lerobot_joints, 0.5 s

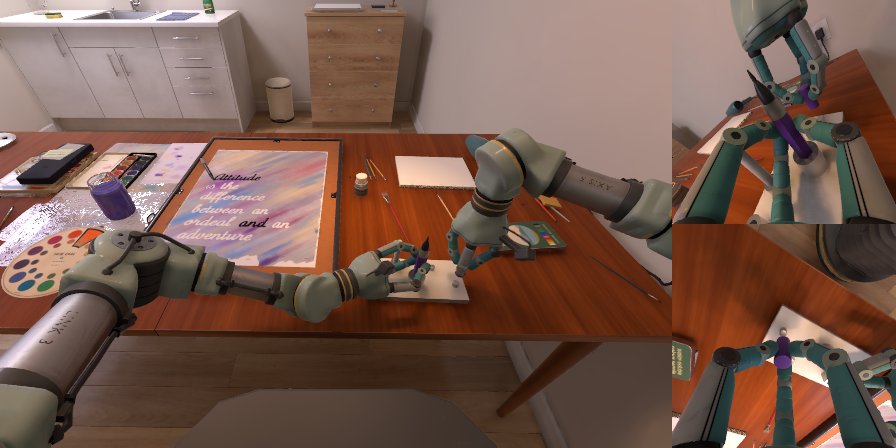R joints 83 46 -82 100 -132 114 108, 508 -260 839, 0 0 -100, 6 100 0, 14, tips 0 -16 146, 12 7 146, -13 8 146. L joints 73 16 -114 96 -58 -36 -120, 518 -169 839, 40 -92 -4, -92 -40 -1, 10, tips 0 20 146, 5 -8 143, -6 -8 142. Torso joints 267. Base. Head 0 42. Camera 110 -1 1309, 74 0 -67, 0 -100 0
{"right_j1.pos": 83.1, "right_j2.pos": 46.5, "right_j3.pos": -82.3, "right_j4.pos": 99.6, "right_j5.pos": -132.4, "right_j6.pos": 114.4, "right_j7.pos": 108.4, "right_grip.pos": 10, "right_thumb_x.pos": 0.0, "right_thumb_y.pos": -15.7, "right_thumb_z.pos": 145.8, "right_index_x.pos": 11.9, "right_index_y.pos": 6.7, "right_index_z.pos": 146.0, "right_middle_x.pos": -12.6, "right_middle_y.pos": 8.0, "right_middle_z.pos": 146.1, "left_j1.pos": 73.5, "left_j2.pos": 16.4, "left_j3.pos": -113.5, "left_j4.pos": 95.6, "left_j5.pos": -57.7, "left_j6.pos": -35.5, "left_j7.pos": -120.4, "left_grip.pos": 7, "left_thumb_x.pos": 0.0, "left_thumb_y.pos": 20.1, "left_thumb_z.pos": 146.3, "left_index_x.pos": 5.2, "left_index_y.pos": -7.7, "left_index_z.pos": 143.4, "left_middle_x.pos": -6.1, "left_middle_y.pos": -7.8, "left_middle_z.pos": 142.3, "t1.pos": 267.4, "forward.pos": 0.0, "left.pos": 0.0, "turn_left.pos": 0.0, "pan.pos": 0.0, "tilt.pos": 41.9}

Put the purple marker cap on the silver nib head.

{"right_j1.pos": 98.8, "right_j2.pos": 42.8, "right_j3.pos": -83.2, "right_j4.pos": 96.4, "right_j5.pos": -127.8, "right_j6.pos": 127.6, "right_j7.pos": 102.7, "right_grip.pos": 0, "right_thumb_x.pos": 0.0, "right_thumb_y.pos": -2.0, "right_thumb_z.pos": 139.0, "right_index_x.pos": -5.4, "right_index_y.pos": -3.4, "right_index_z.pos": 135.7, "right_middle_x.pos": 3.4, "right_middle_y.pos": -4.0, "right_middle_z.pos": 135.1, "left_j1.pos": 73.4, "left_j2.pos": 16.4, "left_j3.pos": -113.6, "left_j4.pos": 95.6, "left_j5.pos": -57.7, "left_j6.pos": -35.5, "left_j7.pos": -120.4, "left_grip.pos": 0, "left_thumb_x.pos": 1.0, "left_thumb_y.pos": -2.3, "left_thumb_z.pos": 135.0, "left_index_x.pos": -10.1, "left_index_y.pos": 6.9, "left_index_z.pos": 130.4, "left_middle_x.pos": 8.9, "left_middle_y.pos": 4.8, "left_middle_z.pos": 130.4, "t1.pos": 267.4, "forward.pos": 0.0, "left.pos": 0.1, "turn_left.pos": 0.0, "pan.pos": 0.0, "tilt.pos": 41.9}
